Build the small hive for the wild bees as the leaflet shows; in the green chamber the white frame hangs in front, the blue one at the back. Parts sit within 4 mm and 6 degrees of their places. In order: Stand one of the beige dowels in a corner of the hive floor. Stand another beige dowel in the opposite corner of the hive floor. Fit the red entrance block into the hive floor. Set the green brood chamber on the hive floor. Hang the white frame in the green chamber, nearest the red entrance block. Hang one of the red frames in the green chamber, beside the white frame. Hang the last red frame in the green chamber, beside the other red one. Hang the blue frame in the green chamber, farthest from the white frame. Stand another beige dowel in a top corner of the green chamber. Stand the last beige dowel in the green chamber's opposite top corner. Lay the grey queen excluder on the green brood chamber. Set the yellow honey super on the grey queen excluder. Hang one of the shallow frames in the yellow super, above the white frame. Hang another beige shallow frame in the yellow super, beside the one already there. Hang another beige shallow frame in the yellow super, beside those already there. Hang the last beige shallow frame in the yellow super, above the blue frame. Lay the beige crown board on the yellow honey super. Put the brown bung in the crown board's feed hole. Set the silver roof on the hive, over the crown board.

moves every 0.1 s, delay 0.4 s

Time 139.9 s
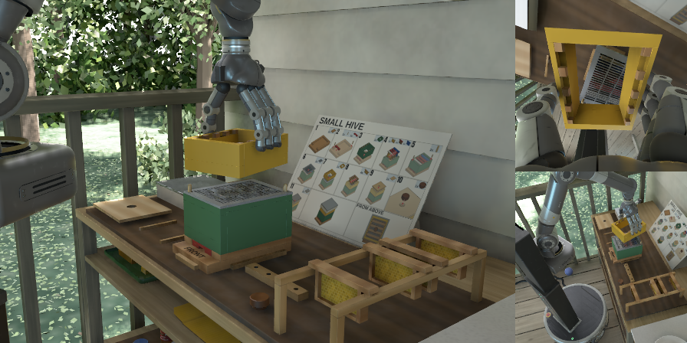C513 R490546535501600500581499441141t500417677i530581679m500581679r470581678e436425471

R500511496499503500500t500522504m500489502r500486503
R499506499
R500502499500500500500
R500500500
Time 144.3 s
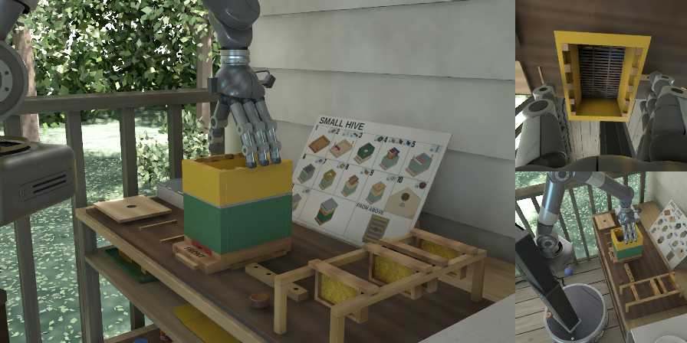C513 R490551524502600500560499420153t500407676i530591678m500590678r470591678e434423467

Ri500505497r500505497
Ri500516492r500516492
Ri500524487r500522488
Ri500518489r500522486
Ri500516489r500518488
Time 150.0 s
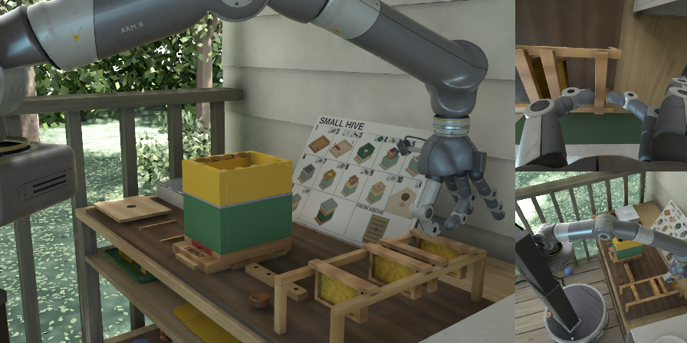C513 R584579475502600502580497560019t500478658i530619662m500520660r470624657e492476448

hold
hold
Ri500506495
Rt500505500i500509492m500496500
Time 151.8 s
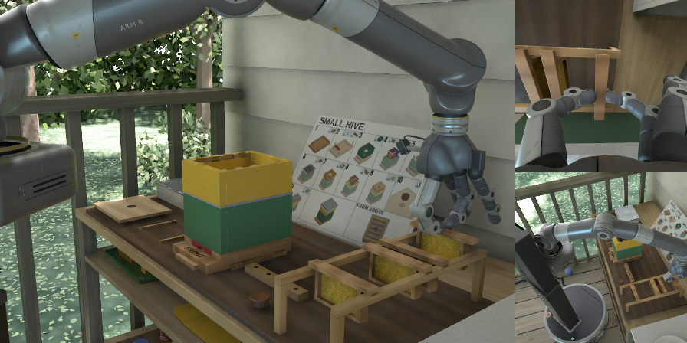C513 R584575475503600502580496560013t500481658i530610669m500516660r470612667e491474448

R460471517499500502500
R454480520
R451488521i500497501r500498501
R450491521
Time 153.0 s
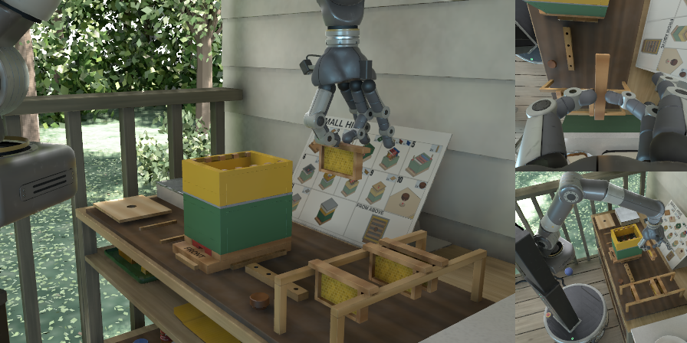C513 R537542493503600501580497560013t500481658i530594676m500516660r470597676e456430449

R451491520
R452492520499500502500
R452492521
R455494520
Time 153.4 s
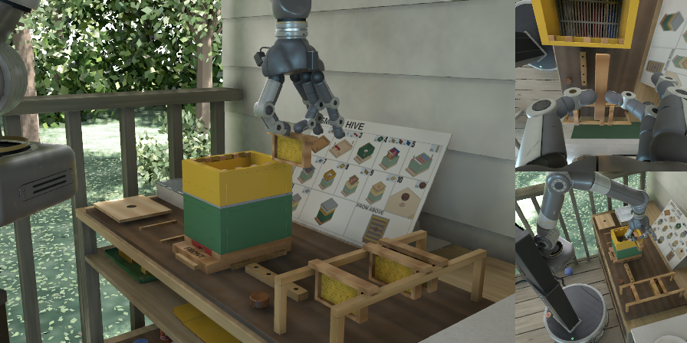C513 R514538502502600501580497560013t500481658i530594676m500516660r470595676e442422451

R463500516
R473507511
R485512506
R494513503
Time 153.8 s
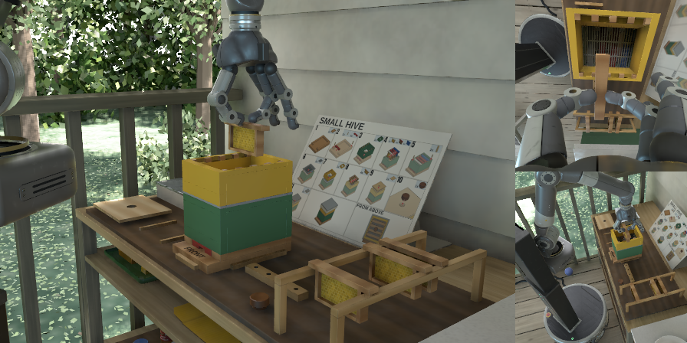C513 R492535511501600500580499560013t500481658i530594676m500516660r470595677e429417452

R498510501
R500505500
hold
R500500500
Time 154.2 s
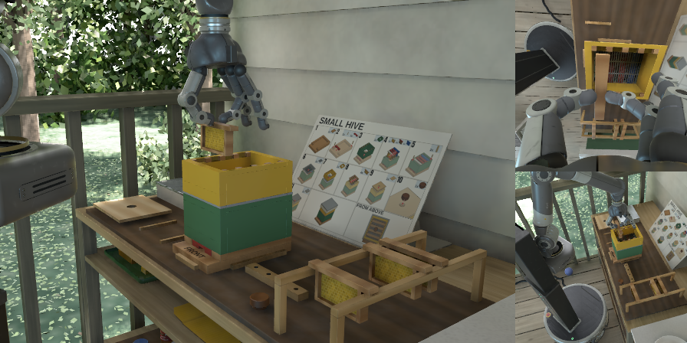C513 R480537516501600500580500560013t500481658i530594676m500516660r470595677e424416452

hold
hold
hold
hold
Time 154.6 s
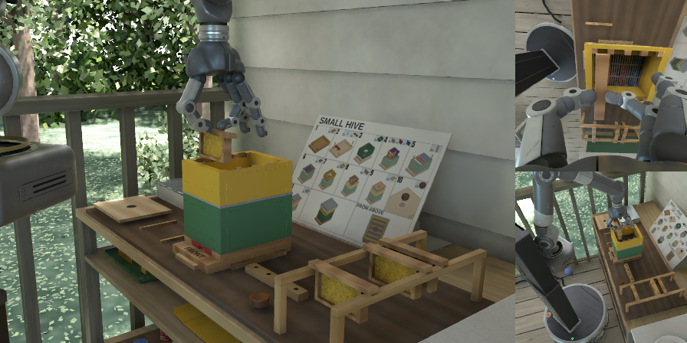C513 R479540516500600500580500560013t500481658i530594676m500516660r470595677e425417453

hold
R500505500e506502499
R500511501
R500520500
R500526500
R500525500
R500521500
R499515500
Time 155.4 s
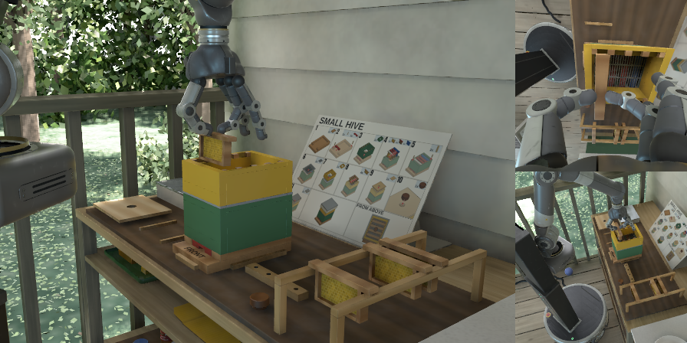C513 R479542516500600500580500560013t500481658i530594676m500516660r470595677e427417453

R499510500
R500507500
R501504500
hold
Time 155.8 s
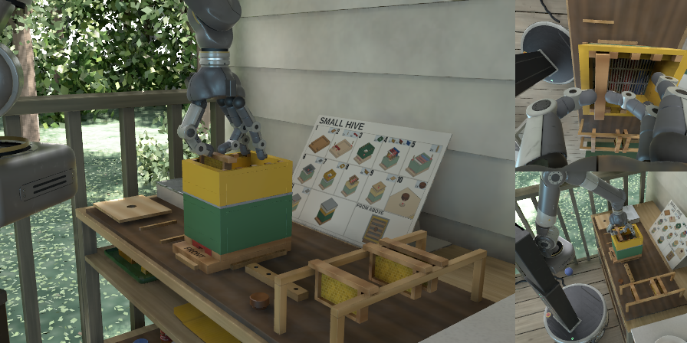C513 R479553516500600500580500560013t500481658i530594676m500516660r470595677e434420456

R500500500
hold
hold
hold
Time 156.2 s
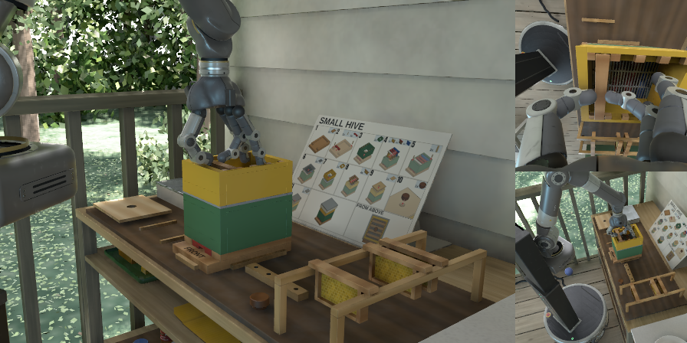C513 R479556516500600500580500560013t500481658i530594676m500516660r470595677e436421457

Rt500504498m500494497
R500499500t500499500m500499500
Rt500498500m500502500
Rt500497500m500503500
Ri500506498r500505497
Ri500518491m500502500r500517491
Ri500520489r500519489
Ri500518489r500518489
R500499500i500514490r500513490
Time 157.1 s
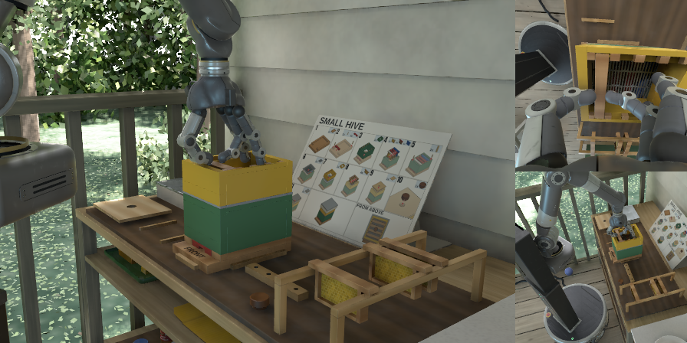C513 R479556516500600500580500560015t500479658i530594676m500518660r470595677e436421457

R500495500i500509492r500510492
R500489499i500505495r500506494
R502482495i500504496r500504497
R506479490i500505496
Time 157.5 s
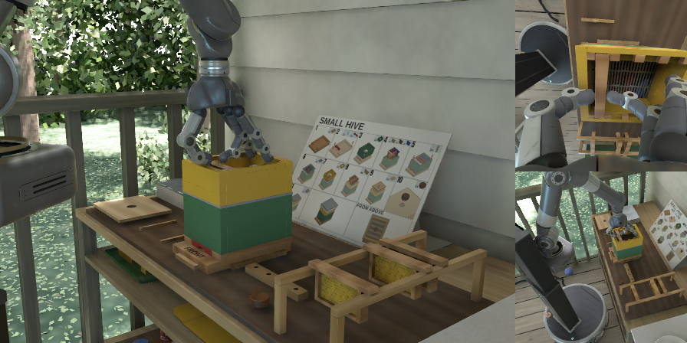C513 R479556516500600500580500560018t500478658i530614665m500519660r470614666e435421457

R512486481
R518498473i500504496
R523507465
R526511460500500500500
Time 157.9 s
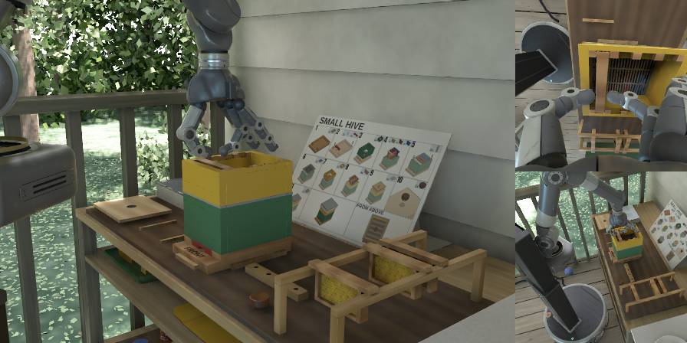C513 R480551515500600500580500560019t500478658i530619662m500519660r470623658e432419456

R527513458
R527513458
R527513458500500499500e515505486
R527513457
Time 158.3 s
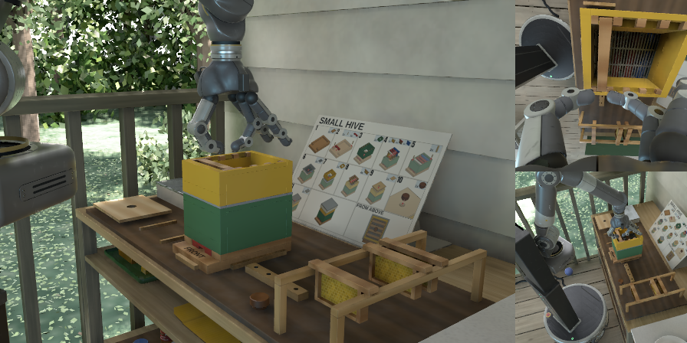C513 R487549504500600500580500560019t500478658i530624657m500520660r470625657e431418451

R528513457
R527513458500500499500
R527513458
R527513458
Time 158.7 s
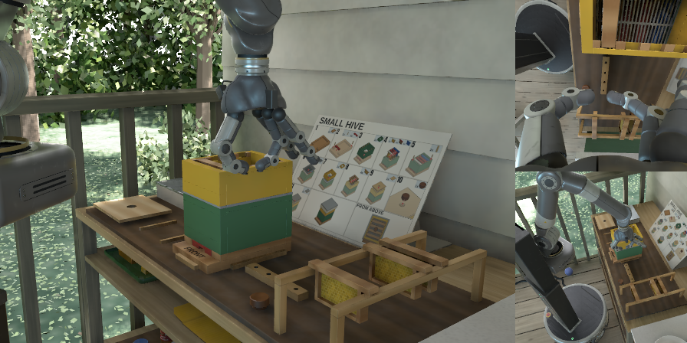C513 R500555486500600501580499560019t500478658i530625657m500520660r470625657e437420446

R527513458500500499500
R527513458
R527512458500501498500
R526512460
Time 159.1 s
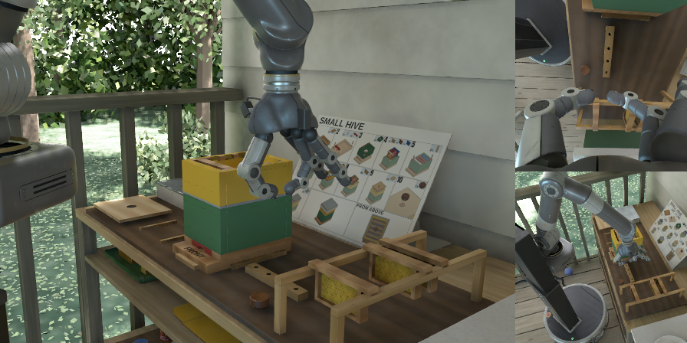C513 R513561467501600501580499560019t500478658i530625657m500520660r470625657e445423440

R522514466500500499500
R516516475
R509515486
R504512494e508507493
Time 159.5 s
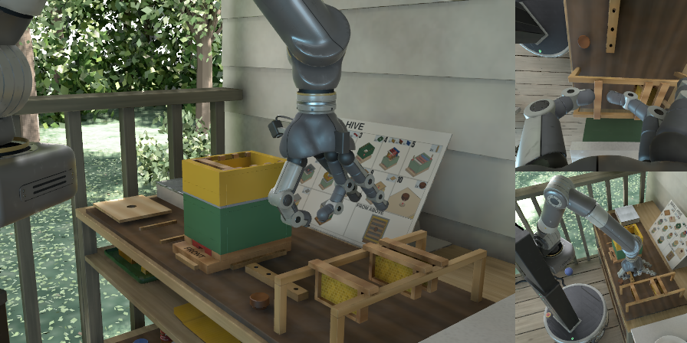C513 R525567449502600502580498560019t500478658i530625657m500520660r470625657e454429433

R500508499
R500504500
R500502501
hold
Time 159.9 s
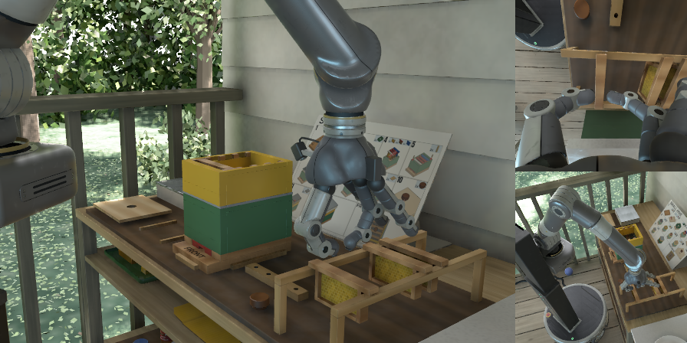C513 R533573437502600502580497560019t500478658i530625657m500520660r470625657e462435428

hold
hold
hold
R500505500
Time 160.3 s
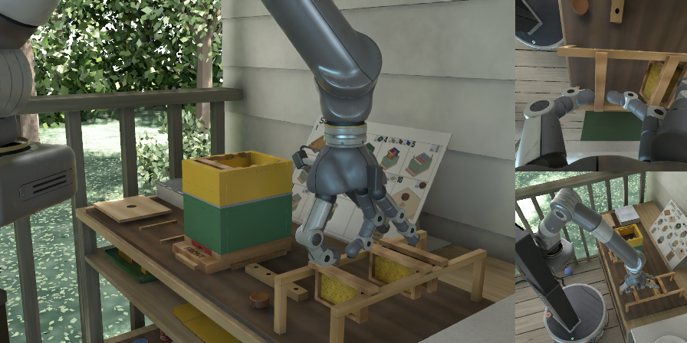C513 R533576437503600502580497560019t500478658i530625657m500520660r470625657e463436427

R500510499
R500511499
R500510500
R499507500
R499504500
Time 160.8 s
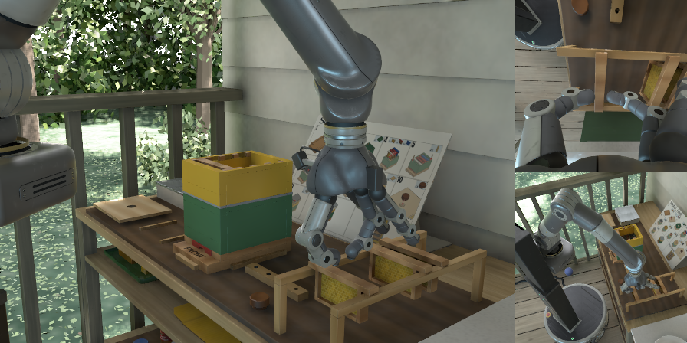C513 R533577437503600502580497560019t500478658i530625657m500520660r470625657e464436427

R500502500
hold
hold
hold
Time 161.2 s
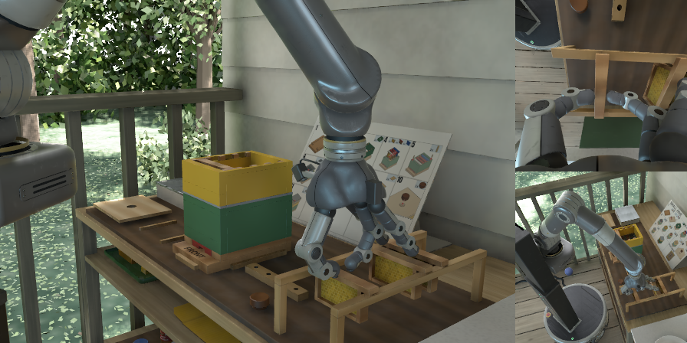C513 R533581437502600502580497560019t500478658i530625657m500520660r470625657e466439427

Rt500505500m500495500
hold
Rt500505500m500495500
Rt500499500m500499500
Rt500502498i500498502m500495497r500498501
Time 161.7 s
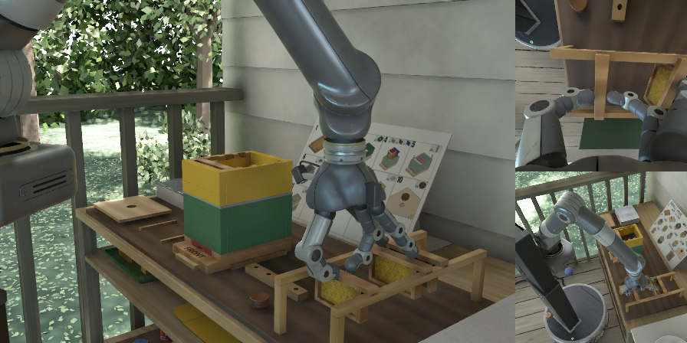C513 R533582437503600502580497560019t500478658i530625657m500519660r470625657e466439427

Rt500504497i500494505m500491495r500495505
Rt500507496i500493506m500488493r500493506
Ri500492506r500492506
R500497500i500492506r500492506
R500491500i500492506m500488494r500492506
